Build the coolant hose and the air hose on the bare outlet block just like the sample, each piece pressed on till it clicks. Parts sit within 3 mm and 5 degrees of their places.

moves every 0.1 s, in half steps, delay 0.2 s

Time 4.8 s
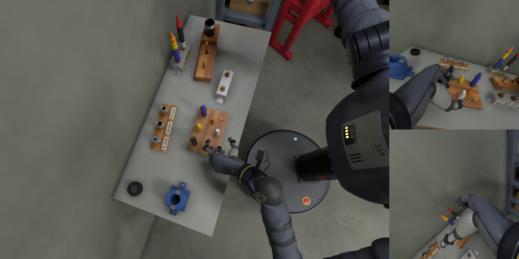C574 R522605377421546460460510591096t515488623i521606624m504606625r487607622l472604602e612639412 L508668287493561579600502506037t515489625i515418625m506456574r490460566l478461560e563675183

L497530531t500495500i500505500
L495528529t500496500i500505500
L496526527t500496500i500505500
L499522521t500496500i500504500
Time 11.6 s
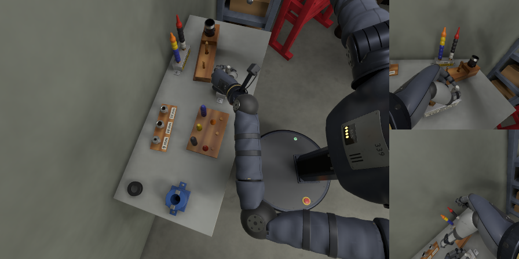C574 R522605378421546460460510591096t515488623i521606624m504606625r487607622l472604602e612639412 L518668355530561573592502460008t515469625i515436625m507456567r490458559l478460554e531648229

L475464428500490500500m500500504r499500503e490478436
L470470411500480500500l500500502e500496423
L469478404500474500500m500500502r500500502e507506420
L469484401502472499500e513510420
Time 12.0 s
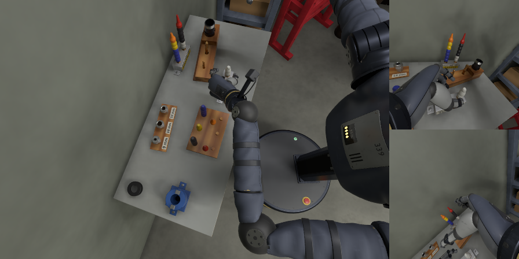C574 R522605378421546460460510591096t515488623i521606624m504606625r487607622l472604602e612639411 L513662343525561575594503466035t515488625i515418625m507457573r490458563l479461558e529643216

L466486401502470499500r500501501e517510422
L466486401500470500500r500501501e519506428
L468486403500470500500e522504431
L468486403500470500500r500501501e524502434
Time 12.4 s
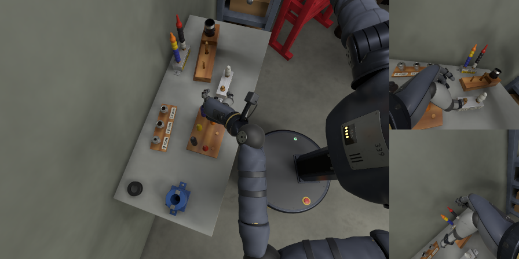C574 R522605377421546460460510591096t515488623i521606624m504606625r487607622l472604602e612639412 L506658321508561579599503488037t515489625i515418625m507457574r490459565l478461559e532645199

L468486403500470500500e525498436
L468486403500468500500e526496440
L468486403500468500500e528494442
L467492406500470500500e528494446
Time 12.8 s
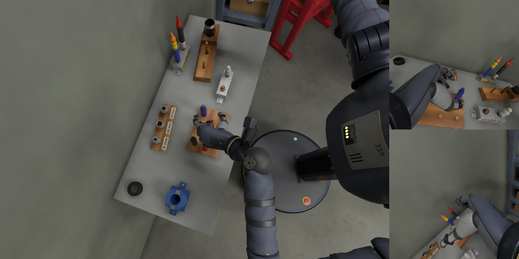C574 R522605377421546460460510591096t515488623i521606624m504606625r487607622l472604602e612639411 L498655300489560579599503511037t515489625i515418625m507457574r490460566l478461559e538645185

L472516417500474500500e532508454
L478544435500480500500e535522464
L487562464500488500500e531530480
L496564488
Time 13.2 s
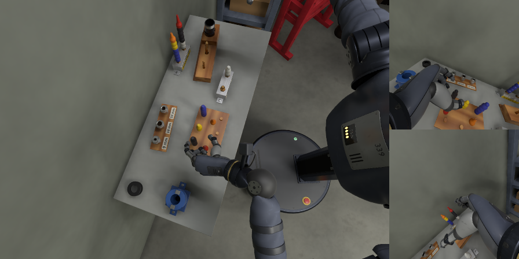C574 R522605377421546460460510591096t515488623i521606624m504606625r487607622l472604602e612639412 L491656280473560575595503532037t515489625i515418625m507457574r490460566l478461559e545646174

L500540500
L501512502
L501500502
hold
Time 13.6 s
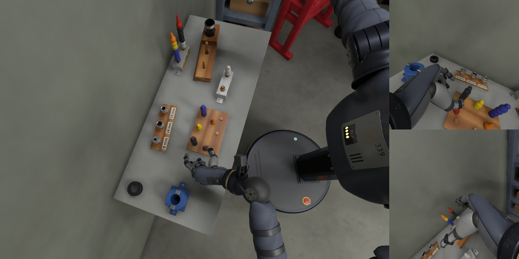C574 R522605377421546460460510591096t515488623i521606624m504606625r487607622l472604602e612639411 L490666277470560574594503535037t515489625i515418625m507457574r490460566l478461559e548651173

L500502503t500496500i500504500
L496510514i500505500
L490518526t500496500i500505500
L488522533t500496500i500505500
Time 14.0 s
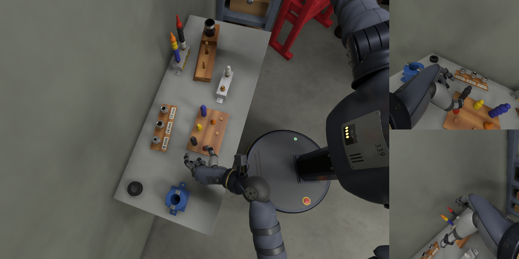C574 R522605377421546460460510591096t515488623i521606624m504606625r487607622l472604602e612639411 L489667279470560574594503535032t515486625i515421625m507457574r490460566l478461559e548652175

L488522533t500496500i500504500
L491520528t500496500i500504500
L492516522t500496500i500504500e489506522
L493512516t500495500i500504500
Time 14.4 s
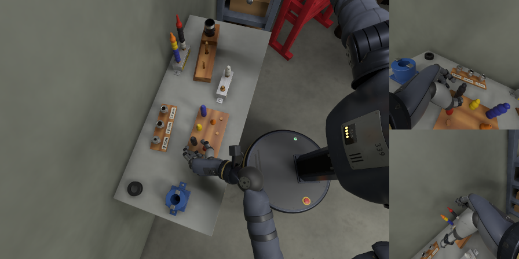C574 R522605378421546460460510591096t515488623i521606624m504606625r487607622l472604602e612639411 L487671285471560574594503535026t515483625i515426625m507457574r490460566l478461559e546655180

L496506511t500495500i500504500
L498504504t500495500i500504500
Lt500495500i500504500
Lt500495500i500504500
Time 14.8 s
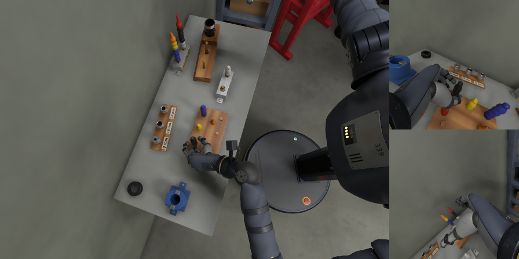C574 R522605378421546460460510591096t515488623i521606624m504606625r487607622l472604602e612639412 L486674288470560574594503535018t516476625i515431625m507457574r490460566l478461559e544656184

Lt500494499i500504500
Lt499495499i500504500
Lt499495500i500504500
Li500504500
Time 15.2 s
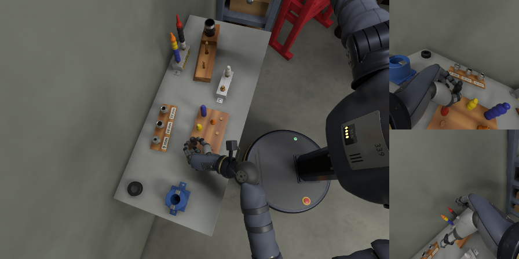C574 R522605377421546460460510591096t515488623i521606624m504606625r487607622l472604602e612639412 L486674288470560574594503535009t516470624i515436625m507457574r490460566l478461559e544656184

L500500500t500502500i500503500
Lt501496498i501505498
L500498500t501490497i501509497m500500497r500500497l501500498
L500484500t501484495i502512496
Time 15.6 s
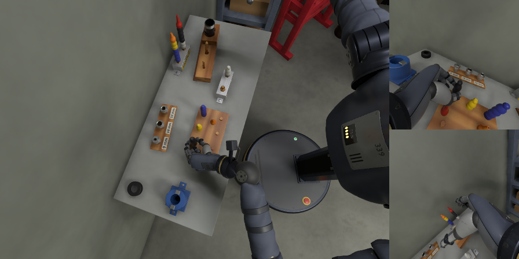C574 R522605377421546460460510591096t515488623i521606624m504606625r487607622l472604602e612639412 L486674288470560574594503535007t515470624i516439625m507457574r490460566l478461559e544656184

L501466502t501486496m500500497r500500497l501499497
L505446509500504500500t501486496i502512496m500500497r500500497
L508430519500506500500t502487496m500500497r500500497l501500498e473462509
L516426539500512500500m500500497r500500497l500500498e467456519
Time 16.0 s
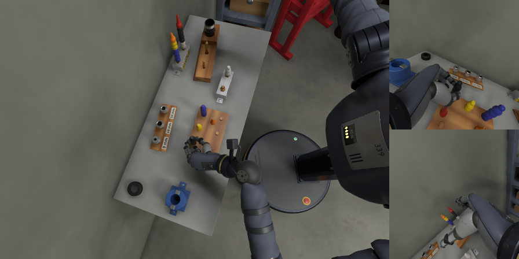C574 R522605377421546460460510591096t515488623i521606624m504606625r487607622l472604602e612639412 L486667289471560574594503534005t515468624i516439625m507456570r490460562l479460556e542654184

L524430555500518500500m500500497r500500497l500500498e467462532
L531440567500522500500e467466539
L533450573500524500500m500500497r500499497l500499498
L536462579500526500500
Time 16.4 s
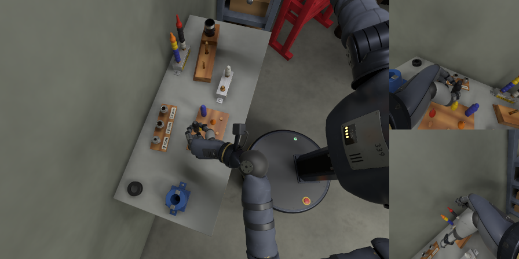C574 R522605377421546460460510591096t515488623i521606624m504606625r487607622l472604602e612639412 L491652300480560578597503522005t515467624i516439625m507456567r490460559l479460554e535645191

L537468584500528500500m500500497l500499498
L538474585500528500500e477474554
L538476585502528499500m500499498r500499499l500499499
L538476585502528499500
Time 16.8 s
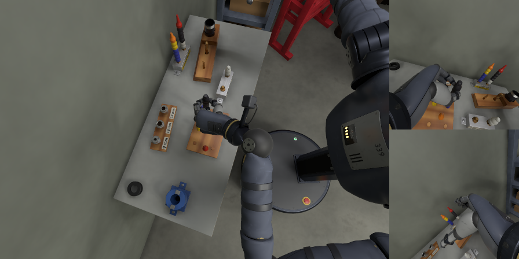C574 R522605377421546460460510591096t515488623i521606624m504606625r487607622l472604602e612639412 L500645319497560580600503502005t515467624i516439625m507456564r490459557l478459552e529640203

L538478585500528500500
L538484585500528500500r499498499e489476563
L539494587500528500500e493480565
L537510584500528500500e495474561
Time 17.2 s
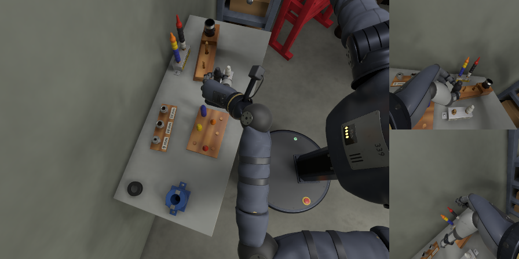C574 R522605377421546460460510591096t515488623i521606624m504606625r487607622l472604602e612639412 L509640338515560579598502480005t515467624i516439625m507455563r490458556l478458551e526635217

L533528576500526500500e495460551
L523538554501518502500e498470535
L514540530501510502500e501492520
L506526511
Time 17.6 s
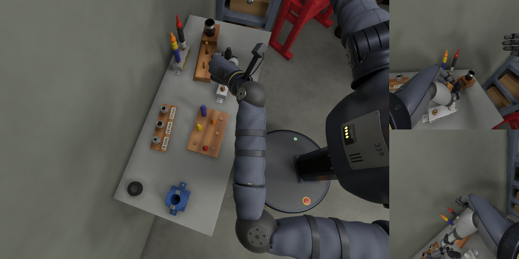C574 R522605378421546460460510591096t515488623i521606624m504606625r487607622l472604602e612639412 L517645354529560574592503462005t515467624i516439625m507455563r490457556l478458551e525629229

hold
hold
hold
L503508500t503484495i502515495
L504516499t504475490i504524490m500500501r500500501
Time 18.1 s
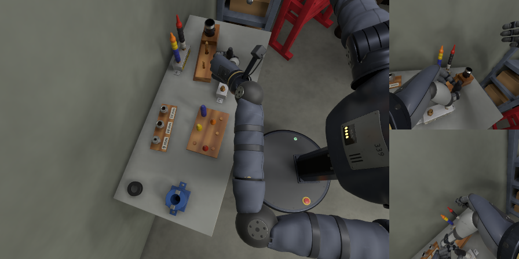C574 R522605377421546460460510591096t515488623i521606624m504606625r487607622l472604602e612639412 L518648356530560574592503461005t515467624i516439625m507455563r490457556l478458551e526629230

L504518499t505472488i505527488
L502516499t505471488i504528487
L502516499r500500499
L502516499m500500499
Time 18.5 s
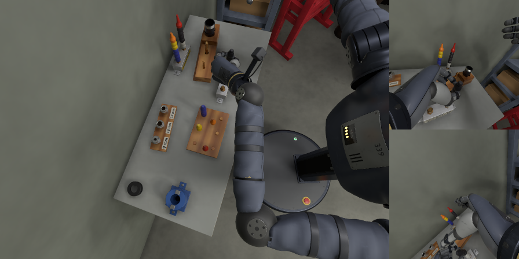C574 R522605377421546460460510591096t515488623i521606624m504606625r487607622l472604602e612639412 L518652356530560574592503461003t514466623i518440625m507455563r490457556l478458551e526632230

L500518500
L499520498
L500522497
L502530499
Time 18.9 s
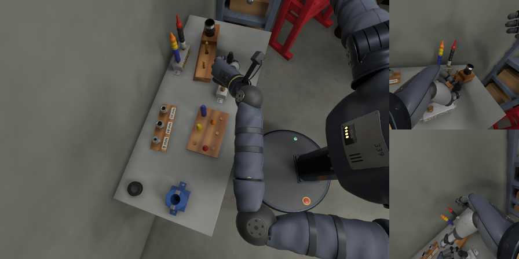C574 R522605377421546460460510591096t515488623i521606624m504606625r487607622l472604602e612639412 L518655356530560574592503461004t516466624i516440625m507455563r490457556l478458551e527635229

L502538499
L500544500t501472488e504516499
L501544502
L501540502
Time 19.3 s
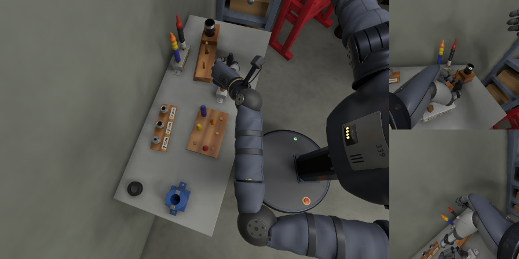C574 R522605377420546460460510591096t515488623i521606624m504606625r487607622l472604602e612639412 L518656355529559575592505461004t518466624i517439625m507455563r490457556l478458551e527637229

L500524503
L499508506
L499496506
L500490503
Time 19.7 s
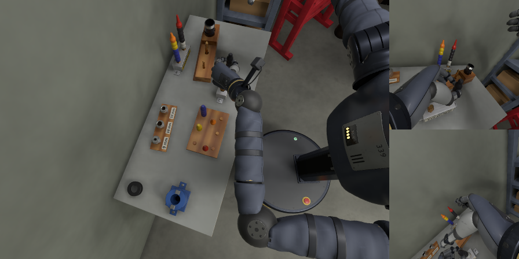C574 R522605377421546460460510591096t515488623i521606624m504606625r487607622l472604602e612639411 L518656355529559575592505461003t518465624i517439625m507455563r490457556l478458551e527636229

L501490502499500498500
L501490502
Lt504472488
hold
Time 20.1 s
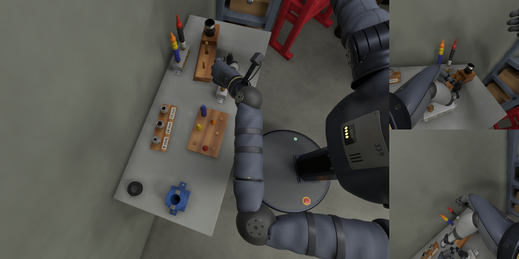C574 R522605378421546460460510591096t515488623i521606624m504606625r487607622l472604602e612639412 L518655355530560574592503461003t515466624i516440625m507455562r490457556l478458551e527635229

Lt504478491i504522491
L500494500t501492498i501508498
Lt500501500i500499500
L500496500t500502500i500498500
L500500500t500503500i500497500
Lt501503500i500497500
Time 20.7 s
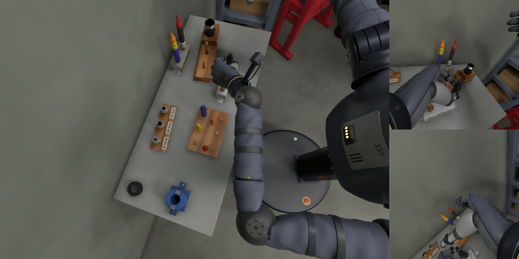C574 R522605377421546460460510591096t515488623i521606624m504606625r487607622l472604602e612639412 L518655355530560574592503461008t514469624i515437625m507455562r490457556l478458551e527634230

L497498493t501513500i500487500m500501505r500502504l501502502
L491486473500498500500t501519500i500481500m500501504r500501504l500501503e494484477
L486474454500496500500i500486500m499500506r500502507l501502506
L482480433500488500500t500508500i500493500m499500506l500501504
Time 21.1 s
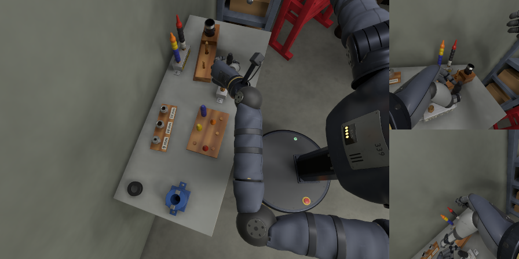C574 R522606378421546460460510591096t515488623i521606624m504606625r487607622l472604602e612639411 L517654353529560574592503461025t515480624i515425626m507456566r490459559l478460553e526633227

L482494414500480500500m500500506r500500504l500500502
L483508406500474500500m500500505r500500502l500500502e510524423
L485520404499470498500r500500502l501501502e515528426
L486524406499468498500r500500502l501501503e519530428
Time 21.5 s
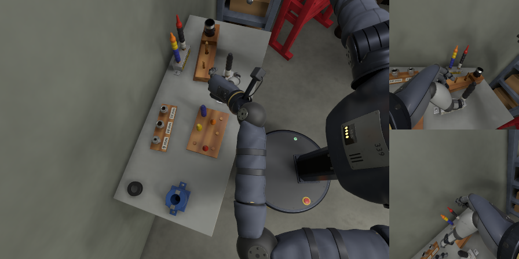C574 R522605377421546460460510591096t515488623i521606624m504606625r487607622l472604602e612639411 L513652336519560578597503475036t515488624i515418626m506456573r490459564l478460557e527635212

L487524408500468500500
L487524408500468500500r500500501
L486526406499468498500e529528438
L486526406497468500500e529520438
